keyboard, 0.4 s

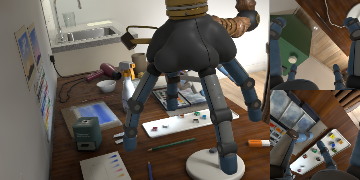R 232 468 1152, -1 100 1, 20 1 -98, 22, tips 0 -21 179, 146 0 157, 0 21 179, -146 0 157. L 69 237 448, 0 100 0, -23 0 97, 195, tips 0 110 179, 110 0 179, 0 -110 179, -110 0 179. Base. Camera 526, -4 34 94, 99 12 0

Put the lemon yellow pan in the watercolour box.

R> d42 f12 s40
